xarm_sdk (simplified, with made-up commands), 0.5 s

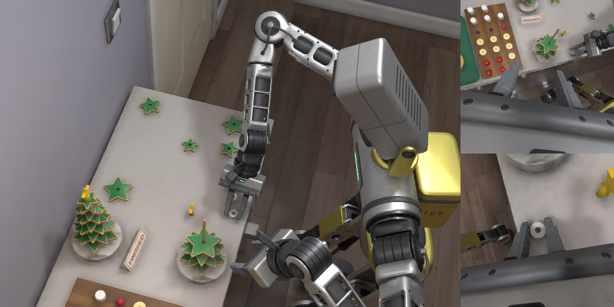R 379 -22 17, 19 54 -82, 94 -34 0, 24. L 375 258 359, 43 -38 -82, -66 -75 0, 55. Base. Camera 483 806 1564, -5 -55 -84, -100 0 6
right.set_servo_cartesian([379.4, -22.3, 17.0, -179.8, -35.0, 70.0])
right.set_gripper_position(185)
left.set_servo_cartesian([375.2, 258.2, 358.5, 179.9, -35.2, -41.3])
left.set_gripper_position(427)
base.move(0.0, 0.0, 0.0)

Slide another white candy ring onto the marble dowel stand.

right.set_servo_cartesian([382.9, -15.1, 59.1, -179.8, -35.0, 69.9])
right.set_gripper_position(177)
left.set_servo_cartesian([375.2, 258.2, 358.2, 179.9, -35.2, -41.3])
base.move(-0.1, 0.0, 0.0)
